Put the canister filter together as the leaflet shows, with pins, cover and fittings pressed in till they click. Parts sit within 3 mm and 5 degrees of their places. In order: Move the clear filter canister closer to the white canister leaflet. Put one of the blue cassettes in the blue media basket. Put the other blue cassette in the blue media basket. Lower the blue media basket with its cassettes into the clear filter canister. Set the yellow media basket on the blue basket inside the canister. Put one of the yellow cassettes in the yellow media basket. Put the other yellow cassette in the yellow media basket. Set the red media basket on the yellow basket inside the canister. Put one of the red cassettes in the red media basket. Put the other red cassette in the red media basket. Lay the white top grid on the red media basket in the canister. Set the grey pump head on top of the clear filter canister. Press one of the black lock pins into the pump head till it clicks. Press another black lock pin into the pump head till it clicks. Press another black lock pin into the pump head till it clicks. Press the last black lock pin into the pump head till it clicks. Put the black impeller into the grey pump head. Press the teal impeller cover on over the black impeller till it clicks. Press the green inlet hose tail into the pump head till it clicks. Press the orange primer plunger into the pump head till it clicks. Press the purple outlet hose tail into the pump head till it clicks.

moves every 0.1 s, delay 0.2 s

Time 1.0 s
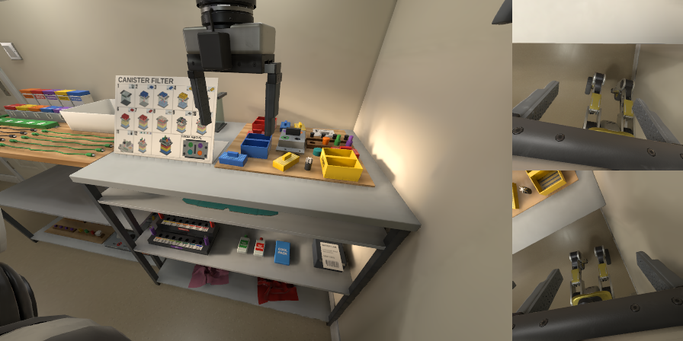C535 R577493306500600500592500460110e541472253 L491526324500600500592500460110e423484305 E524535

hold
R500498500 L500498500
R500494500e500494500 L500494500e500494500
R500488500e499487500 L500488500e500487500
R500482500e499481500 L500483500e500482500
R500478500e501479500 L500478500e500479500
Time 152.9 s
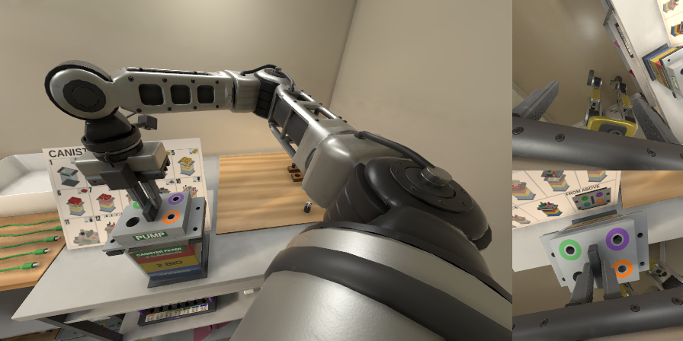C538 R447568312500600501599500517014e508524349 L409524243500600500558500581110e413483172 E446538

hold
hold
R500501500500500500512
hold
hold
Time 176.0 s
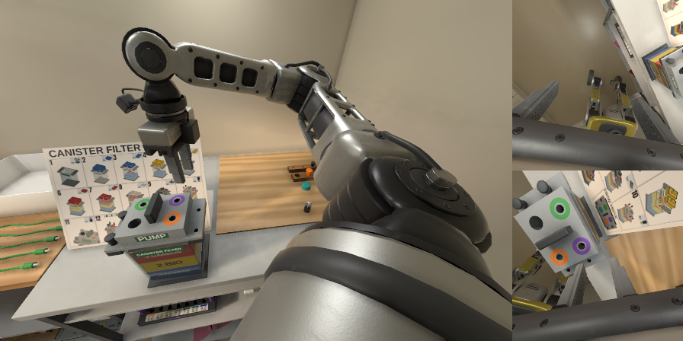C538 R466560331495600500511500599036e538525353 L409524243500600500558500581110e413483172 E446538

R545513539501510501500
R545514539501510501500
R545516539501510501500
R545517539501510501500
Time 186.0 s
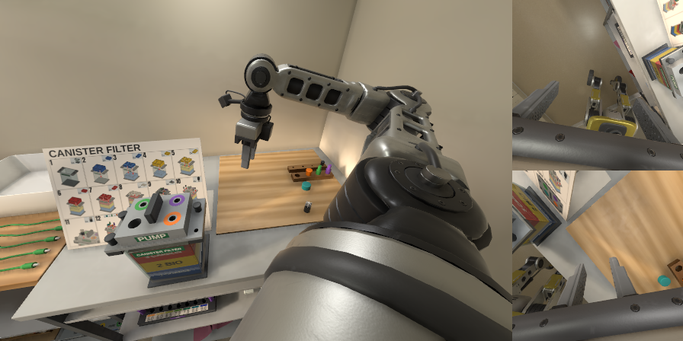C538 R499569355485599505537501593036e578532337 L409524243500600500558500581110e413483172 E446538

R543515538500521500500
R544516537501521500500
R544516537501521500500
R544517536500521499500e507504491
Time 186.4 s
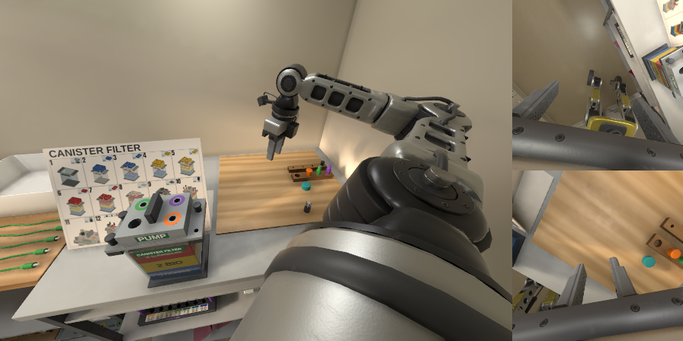C538 R518575372488599509565501576036e586535329 L409524243500600500558500581110e413483172 E446538

R544519536500521499500
R543519536501520500500
R544520535501520500500
R543521534501521500500
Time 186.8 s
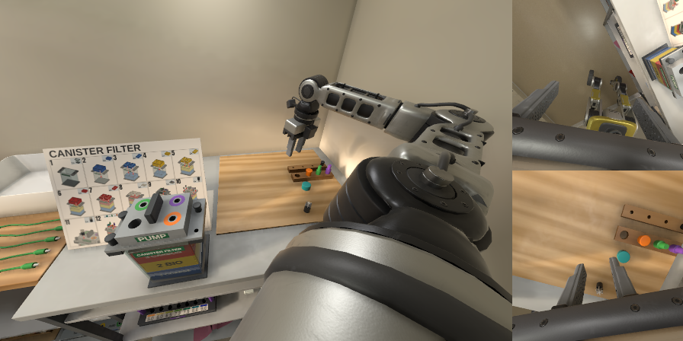C538 R538583388492599513585501552036e589536326 L409525243500600500558500581110e413483172 E446538

R542522534500521500500
R542523534500521500500
R542525533501521499500
R540527532501520499500
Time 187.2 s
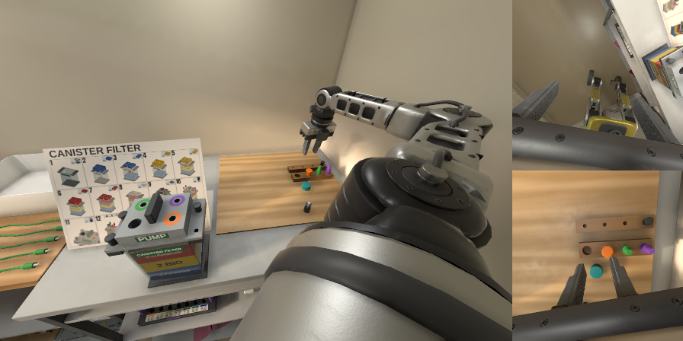C538 R558592404496599514597501522036e586535330 L409525243500600500558500581110e413483172 E446538

R534527528500516500500
R526525522500511500500
R516519515501506500500
R507513508501503500500
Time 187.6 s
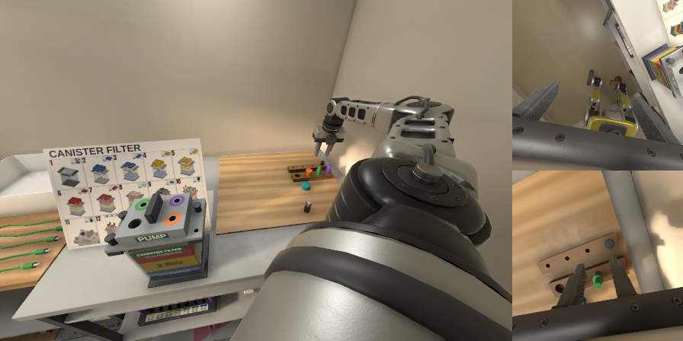C538 R575604416500599514600500495036e575534339 L409525243500600500558500581110e413483172 E446538

R502507503
hold
hold
hold
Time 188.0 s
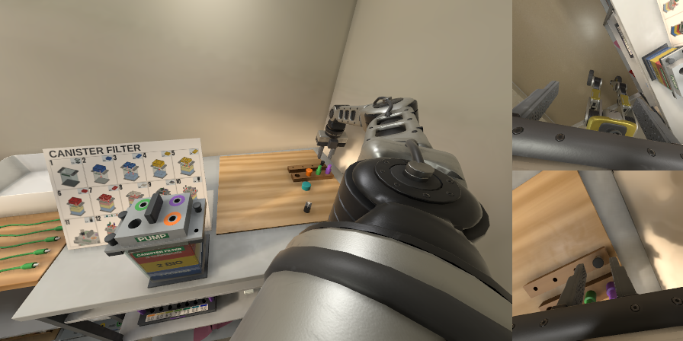C538 R578609419501599515600500491036e571535342 L409525243500600500558500581110e413483172 E446538

R500504500
R500508500
R499513500
R499517500
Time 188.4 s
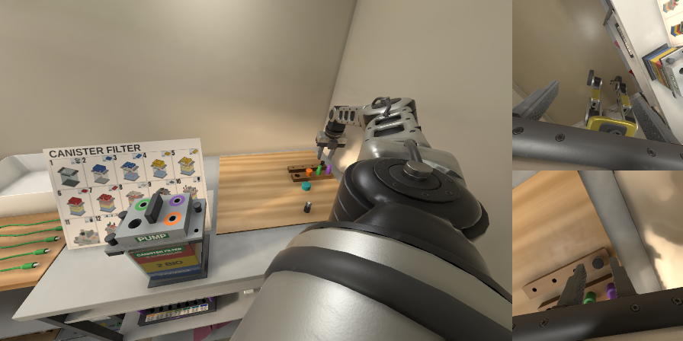C538 R578611419501599515600500491036e571535342 L409525243500600500558500581110e413483172 E446538

R500515500
R500510500500500500473
hold
R500501500
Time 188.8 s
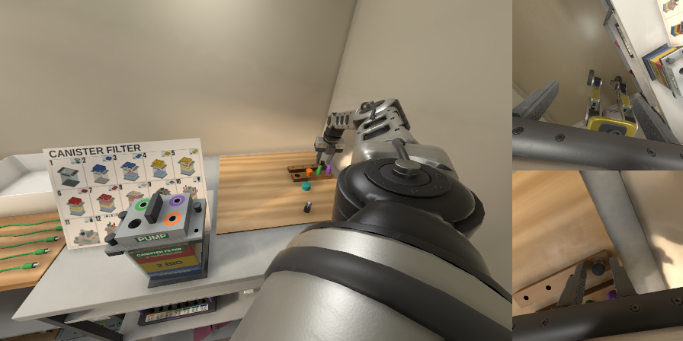C538 R578617419501599515600500491018e567537344 L409525243500600500558500581110e413483172 E446538

hold
R499499500
R499494500
R499486499
R497473497500499500500
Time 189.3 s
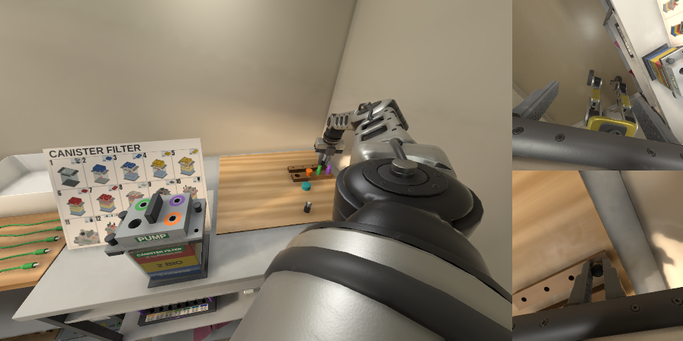C538 R578617419501599515600500491017e568537344 L409525243500600500558500581110e413483172 E446538

R491462494500496501500
R480458486500491501500
R470459478500486500500
R463463471500482499500
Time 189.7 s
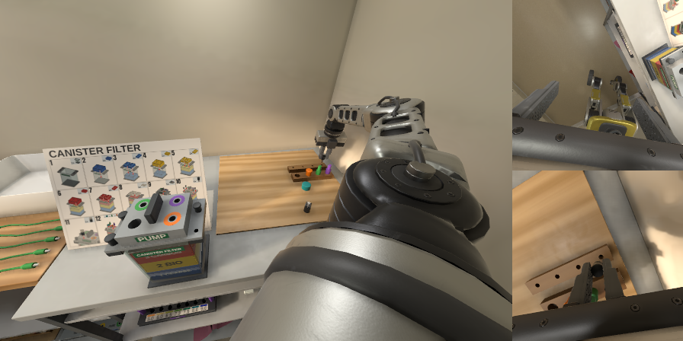C538 R575604417500599515600501495017e578534337 L409525243500600500558500581110e413483172 E446538

R459469466500480500500
R456476463499479500500
R456480461499479500500
R455482460499479500500e507503491
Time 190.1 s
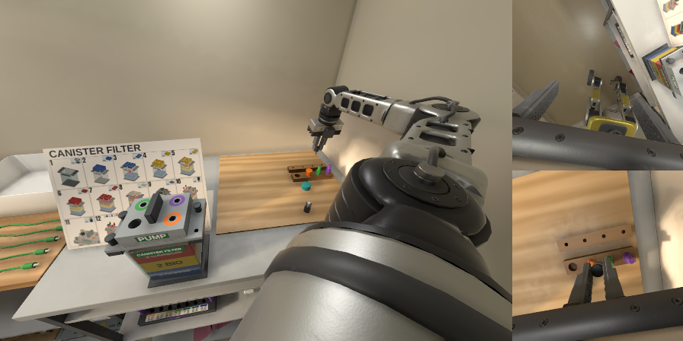C538 R558588404496599517597500522017e588534328 L409525243500600500558500581110e413483172 E446538

R455484458498478500500
R455487457498478501500
R456489455498479501500
R456490454499479500500
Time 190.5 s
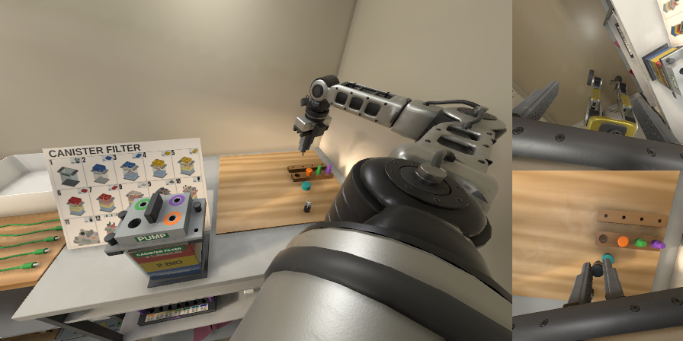C538 R539580387492599515585499552017e590534324 L409524243500600500558500581110e413483172 E446538

R456492454499478500500e494501507
R457493454498478500500e490502512
R457493453498479500500e487500516
R458494452498479500500
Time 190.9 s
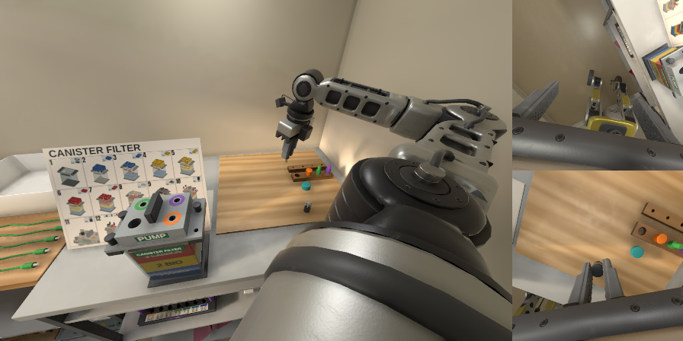C538 R520575368488599512565499576017e588534327 L409524243500600500558500581110e413483172 E446538

R458495452498479500500
R459495452499479500500
R459496453499479500500
R459497453499479500500
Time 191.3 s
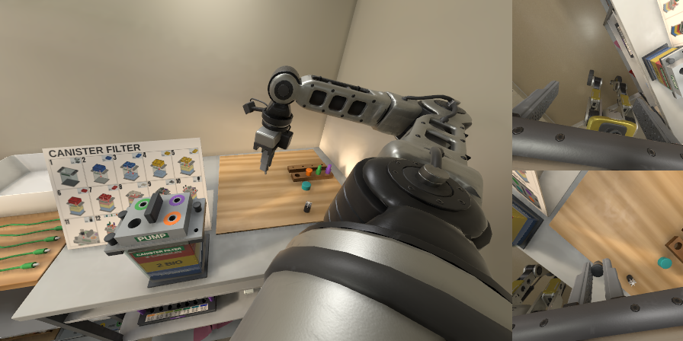C538 R500572344486599506534499594017e578532337 L409524243500600500558500581110e413483172 E446538

R460497452499479500500
R460498452499479500500e444489525
R461499453499480501500
R465500458499484501500
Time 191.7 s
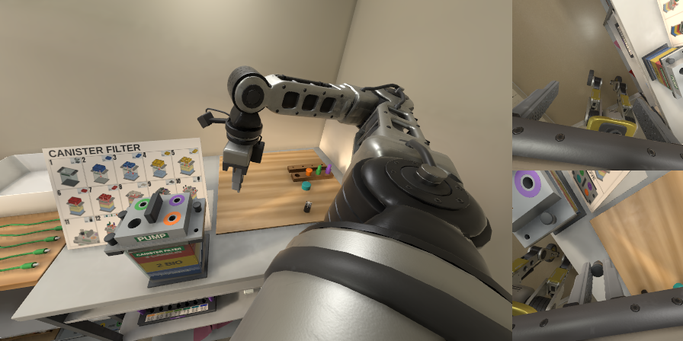C538 R484570326485599502507500600017e556529349 L409524243500600500558500581110e413483172 E446538

R470502464499488500500
R479504475500493500500
R488504486500497500500
R495503494
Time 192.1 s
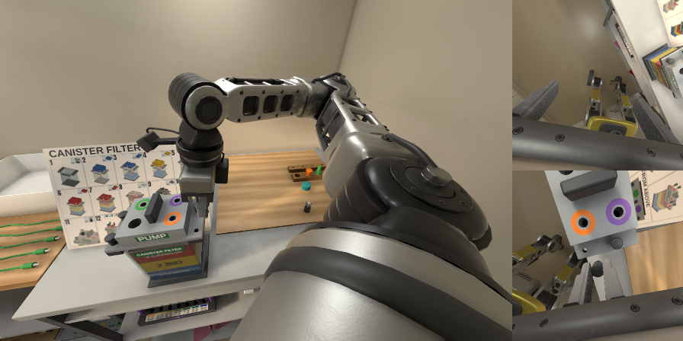C538 R470571309485599498484500599017e534526353 L409524243500600500558500581110e413483172 E446538

hold
hold
hold
hold
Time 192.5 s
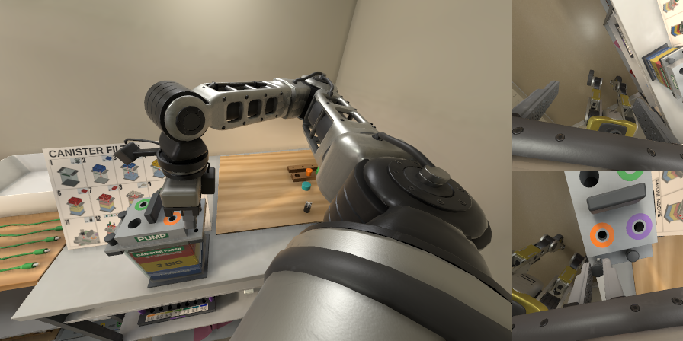C538 R468572306485599497483500599017e531526353 L409524243500600500558500581110e413483172 E446538

hold
R501500501
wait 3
R500501500
R499503499
R499507499
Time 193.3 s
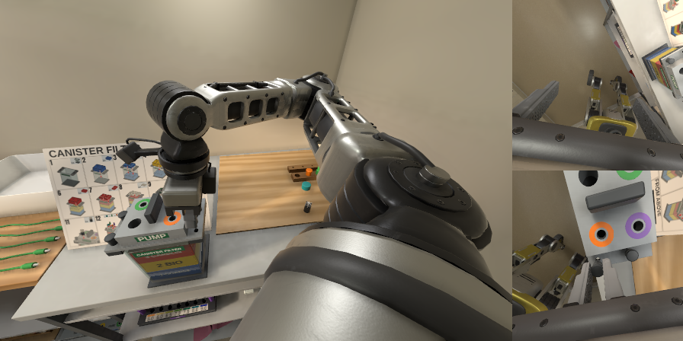C538 R468572306485599497483500599017e532526353 L409524243500600500558500581110e413483172 E446538

R500511500500499501500
R500514500
R500514500500500500500
R500512501
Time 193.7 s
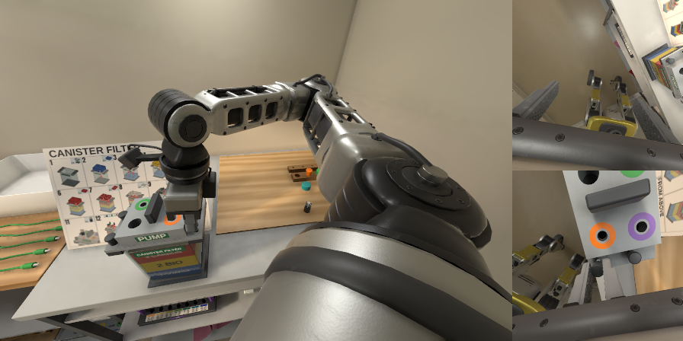C538 R468576306484599497482500598017e532529354 L409524243500600500558500581110e413483172 E446538

R500510501
R500512501
R500513501
hold
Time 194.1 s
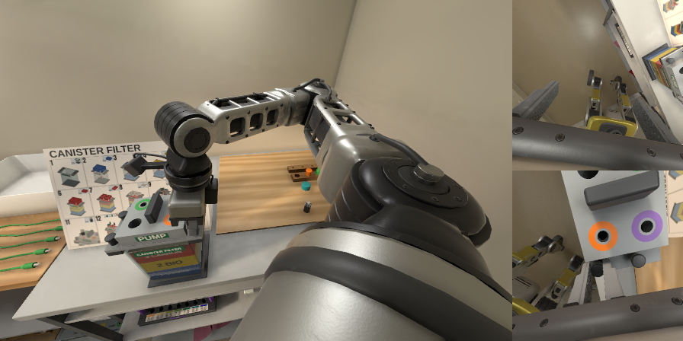C538 R468579306484599497483500598017e532530354 L409524243500600500558500581110e413483173 E446538

hold
hold
R501506501e500499500
R501501501499500499511e500497499
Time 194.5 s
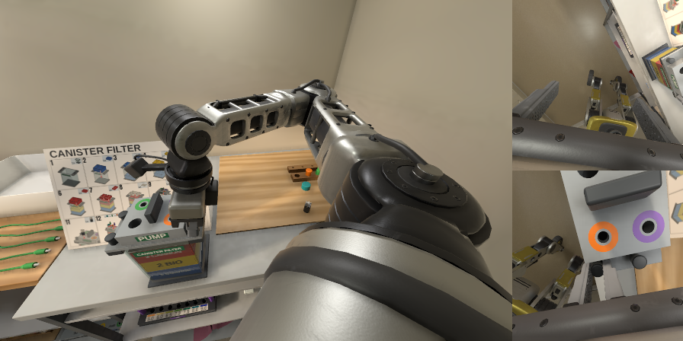C538 R468579306483599498483499598017e532530354 L409525243500600500558500581110e413483173 E446538

R501500501e500497499
R500498500e500498500
R500493500
R500488501
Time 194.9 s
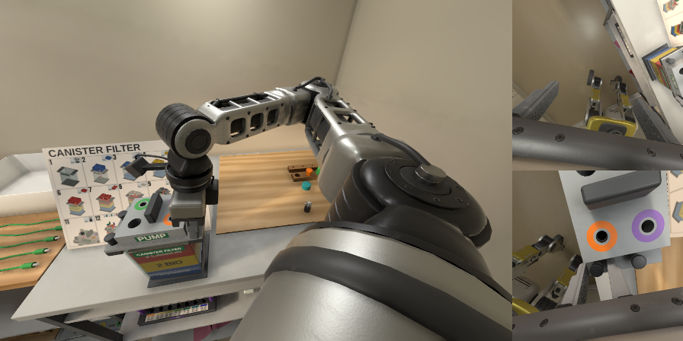C538 R468578306484599497483501598028e532529354 L409524243500600500558500581110e413483172 E446538

R503481504501500499500
R509477508
R522481518500501497500
R535489528501502495511
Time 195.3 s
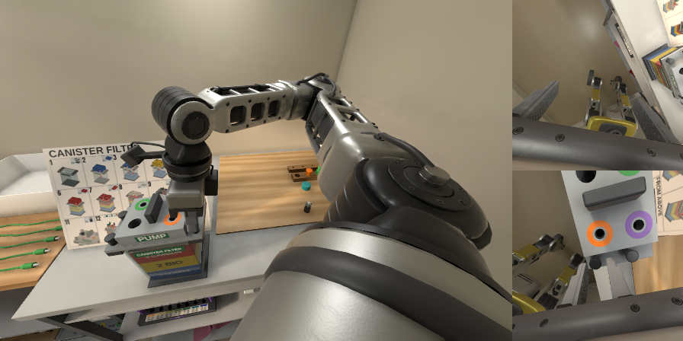C538 R470571308485599497483500598028e535526353 L409524243500600500558500581110e413483172 E446538

R543499532501502493500
R547507532501502492500
R548513531501502492500
R549517530501502492500
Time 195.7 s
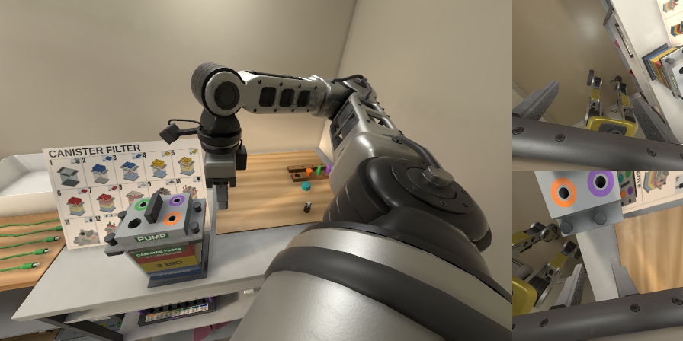C538 R487570321494600499486500599039e556529349 L409524243500600500558500581110e413483172 E446538

R548520529501502491500
R547522528502502491500
R547524527502502492500e536505473
R547526526501502492500e532505471 Le500502500
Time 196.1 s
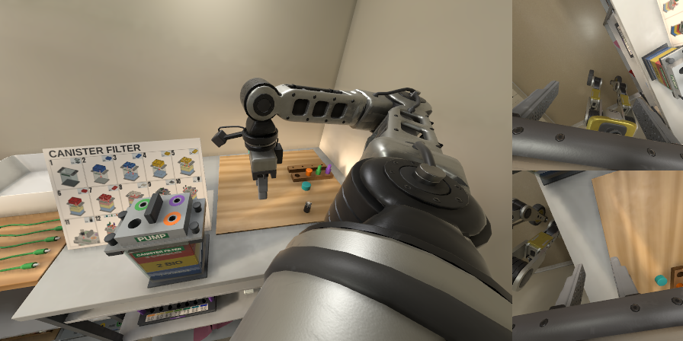C538 R509578334506600500489501599039e577532338 L409524243500600500558500581110e413483172 E446538

R546527525501502492500e526501475
R545528525501502492500e521498478
R544531524501502492500e516497482
R541532522501502492500e511496487
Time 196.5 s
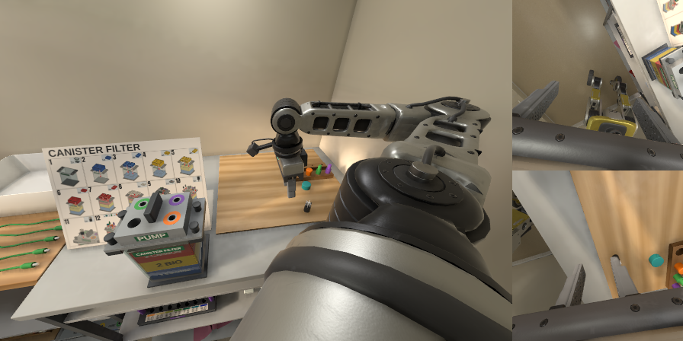C538 R529590346518598501492501600039e589532326 L409524243500600500558500581110e413483172 E446538

R535531518501502493500e506496493
R527529514501501495500e501497498
R516522508e501499499
R507514503501500499500
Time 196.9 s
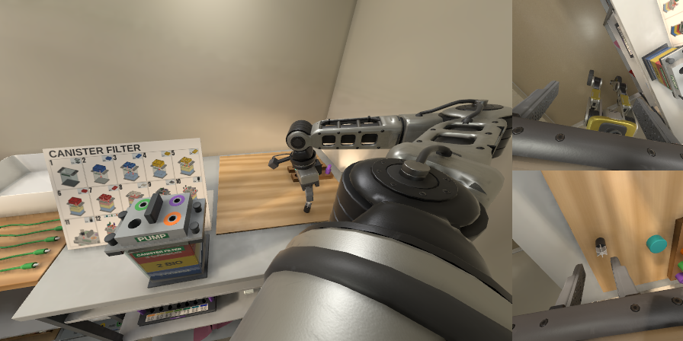C538 R545604354528596501495501600039e592531322 L409524243500600500558500581110e413483172 E446538

R501507501
hold
hold
hold
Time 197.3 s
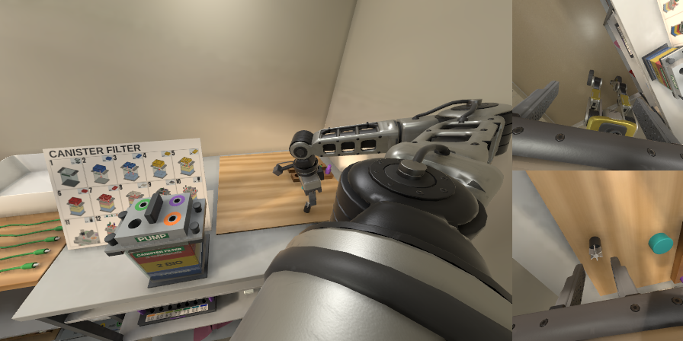C538 R547608355529596501495500600039e591531323 L409525243500600500558500581110e413483172 E446538

hold
hold
R499500501
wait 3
R500503499
R499507499500501500500
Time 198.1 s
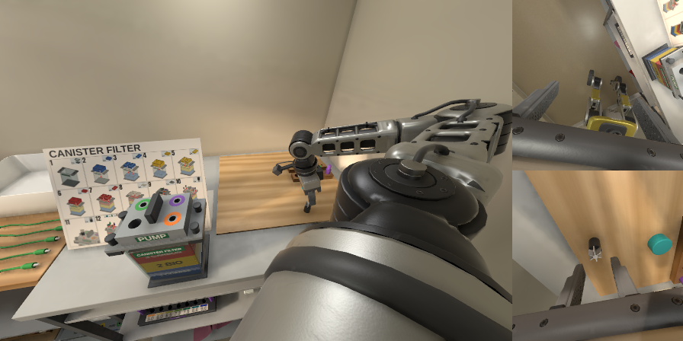C538 R546608355529596501495500600039e591531323 L409525243500600500558500581110e413483172 E446538

R499512499
R500515499500502500500
R500513499
R500509500500501500476
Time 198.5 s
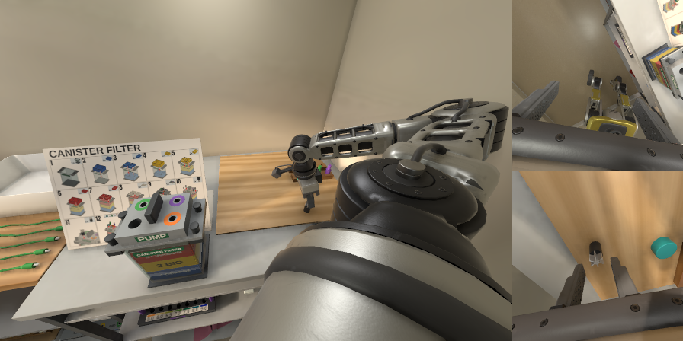C538 R546613354529596501496500600039e590531325 L409525243500600500558500581110e413483172 E446538

R500504500
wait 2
R500500500500500500493
R500495500500500500504
R498489498
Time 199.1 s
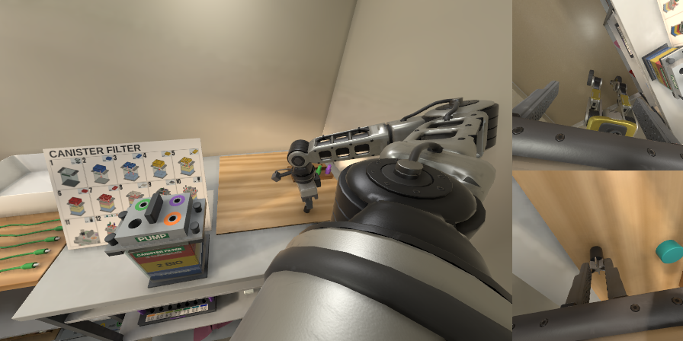C538 R546615354529596501497500600021e589531326 L409525243500600500558500581110e413483172 E446538

R491485491
R482483482
R471482474500499500500
R462481468499498500500e484506519
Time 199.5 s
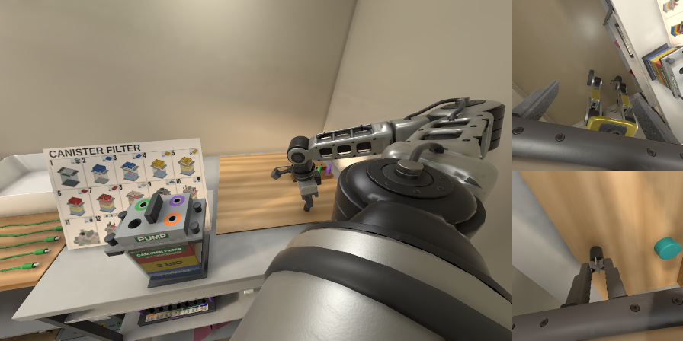C538 R543610351529596501497500600021e589531326 L409525243500600500558500581110e413483172 E446538

R457480467e475508526
R456478470500499500500
R456475473500498500500
R455473474499498500500
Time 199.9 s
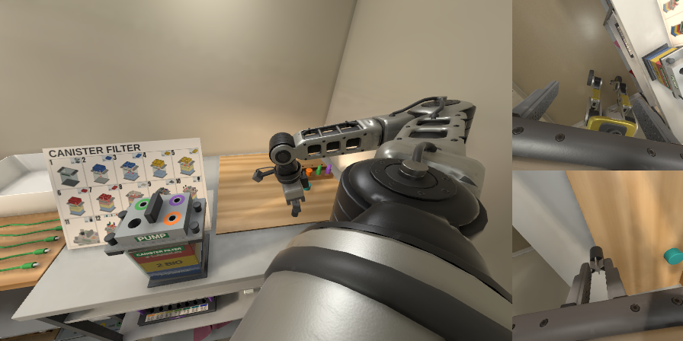C538 R526601338529596501495500600021e579533336 L409524243500600500558500581110e413483172 E446538

R455470477499498500500
R456469479
R456467481500499500500e442487520 Le500500499
R456466483500498500500e442483514
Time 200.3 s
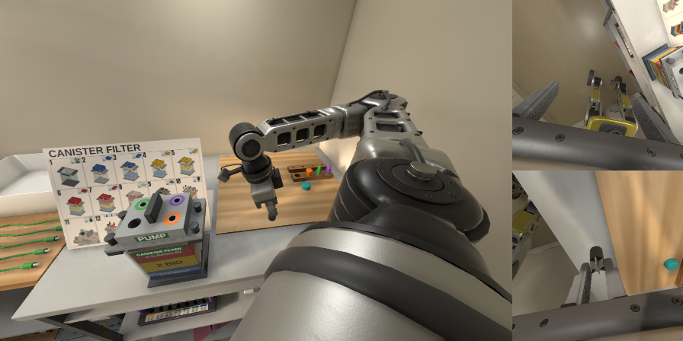C538 R507588327529596502492500600021e556532349 L409524243500600500558500581110e413483172 E446538

R456466484500498500500e444480508
R455466484499498500500e446472501
R455465485e451460494
R455466486500498501500e455457487
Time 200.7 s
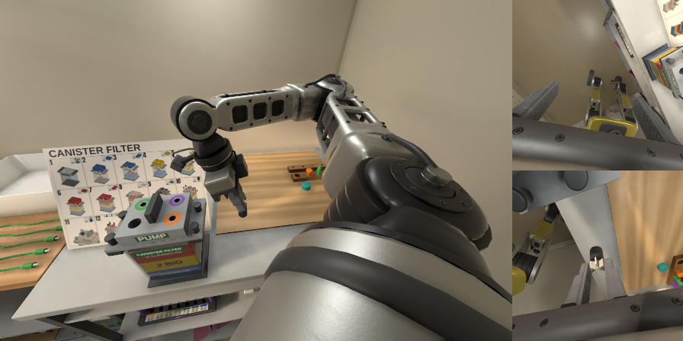C538 R487573319530595503489500599021e531522353 L409524243500600500558500581110e413483172 E446538

R454467486500498501500e458459482
R453469486500498500500e458465478
R451472486e458469474
R451477487500498501500e458478473
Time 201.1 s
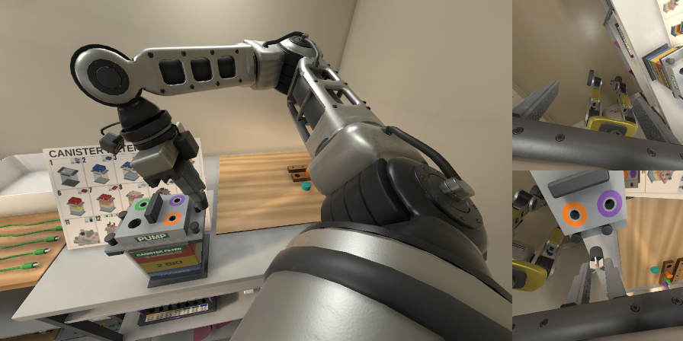C538 R467558313529596503487501599021e511505345 L409524243500600500558500581110e413483172 E446538

R454489488500498501500e461491476
R460503490
R472519494500499500500
R483529497
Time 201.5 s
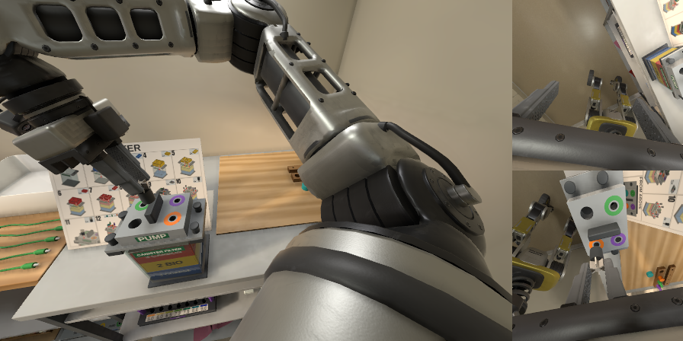C538 R446550307529596504484501599021e494499334 L409524243500600500558500581110e413483172 E446538

R492527499500499501500
R498518500
R501509501
hold
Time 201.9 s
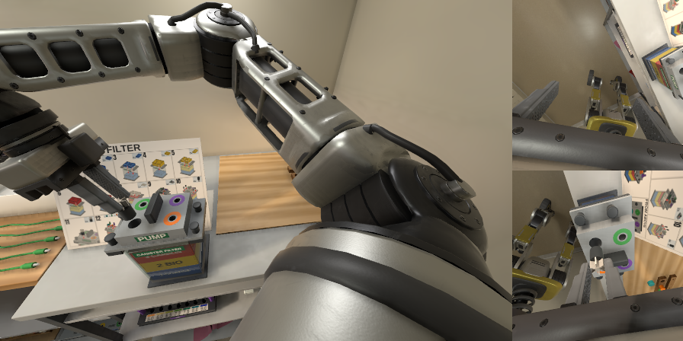C538 R439560305529596504483501599021e489505334 L409524243500600500558500581110e413483172 E446538

R500500500
hold
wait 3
R501500499
hold
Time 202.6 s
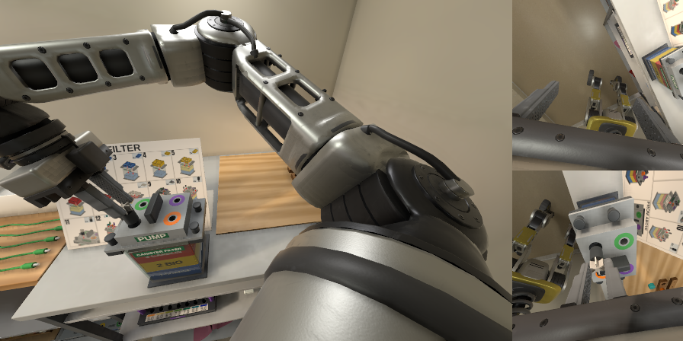C538 R440562305529596504483501599021e489505334 L409524243500600500558500581110e413483172 E446538

R500500500
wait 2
R499502500501502500500
R498504501501503500500
R499507501
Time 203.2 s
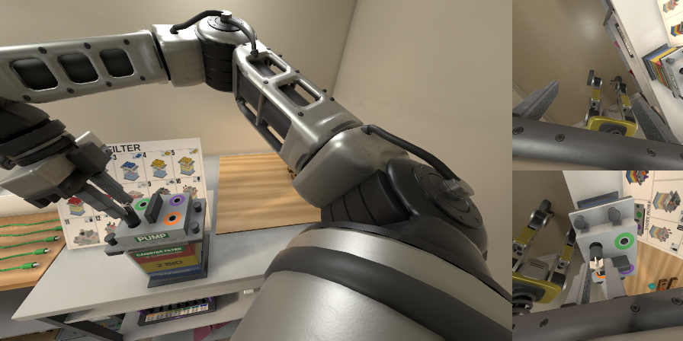C538 R440562305529596504483500599021e489505334 L409524243500600500558500581110e413483172 E446538

R500510500e499502500
R500515500e498503500
R500517500
R500515500
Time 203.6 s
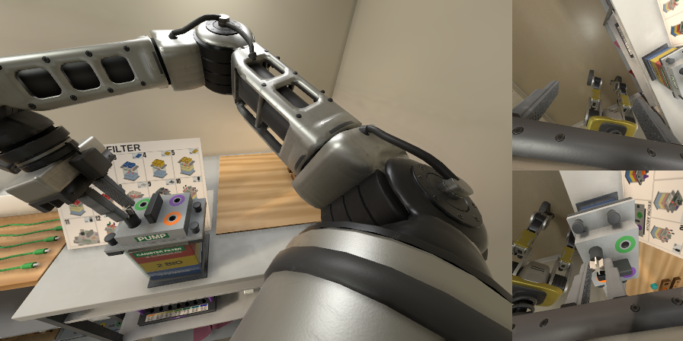C538 R439566305529596504486500599021e488506334 L409524243500600500558500581110e413483172 E446538

R500511500
R500506500
hold
hold
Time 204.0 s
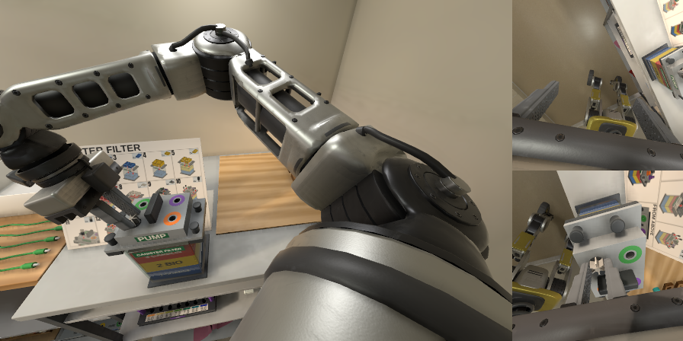C538 R439571305529596504486500599021e487509335 L409524243500600500558500581110e413483172 E446538

hold
R500500500
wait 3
R500500500500500500512
hold
hold
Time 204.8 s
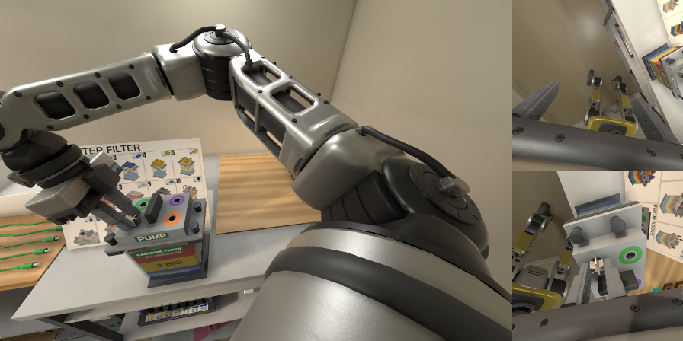C538 R439571305529596504486500599024e487509335 L409524243500600500558500581110e413483172 E446538

hold
R500498500
R500494500
R501486502
R504476505500499500500
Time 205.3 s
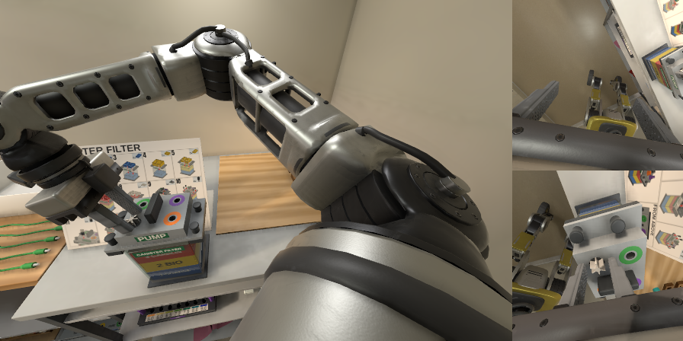C538 R439571305529596504486500599033e488508335 L409524243500600500558500581110e413483172 E446538

R511472510499498501500
R523478520499496501500
R534489530500494502522e540495521
R540499535500492503500e549500523
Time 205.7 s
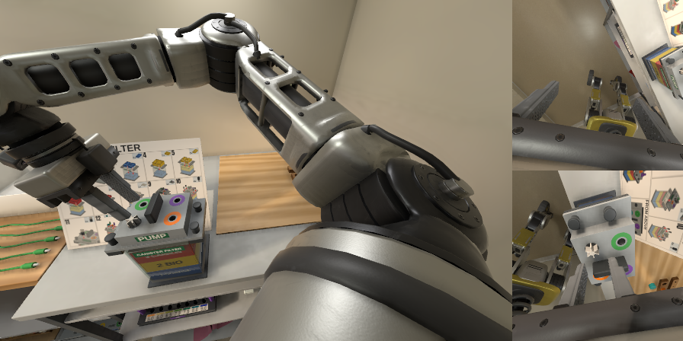C538 R443561309528596504483500599033e495504338 L409524243500600500558500581110e413483172 E446538

R542507536499491503500e552508523
R543513535499491503500e554514520
R543516535499491502500
R543517534499490502500
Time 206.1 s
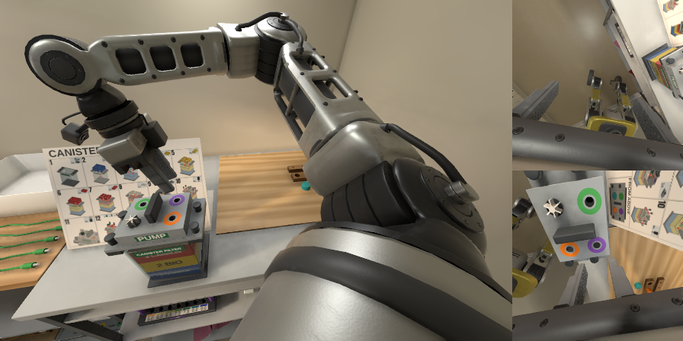C538 R460561324522597507471500596038e518507348 L409524243500600500558500581110e413483172 E446538

R543518533499490503500
R543520532499491503500
R543521531499491502500
R543521531498491502500
